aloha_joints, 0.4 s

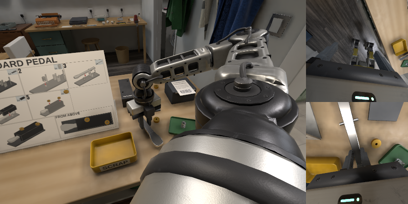R joints 78 94 -97 126 -101 74 -117, 288 -384 28, 0 0 -100, -49 -87 0, 21. L joints 132 43 -102 107 -56 98 -117, 367 168 315, 0 0 -100, 0 -100 0, 110. Torso joints 387. Base. Head -61 40. Camera 81 -75 450, 37 -67 -64, -87 -49 0
[2.305, 0.758, -1.776, 1.868, -0.979, 1.715, -2.042, 1.00, 1.360, 1.644, -1.692, 2.207, -1.758, 1.300, -2.035, 0.19, 0.387, 0.000, 0.000, 0.000, -1.064, 0.697]

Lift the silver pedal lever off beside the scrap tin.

[2.305, 0.758, -1.776, 1.868, -0.979, 1.715, -2.042, 1.00, 1.328, 1.628, -1.716, 2.190, -1.792, 1.250, -2.026, 0.10, 0.387, 0.000, 0.000, 0.000, -1.063, 0.697]
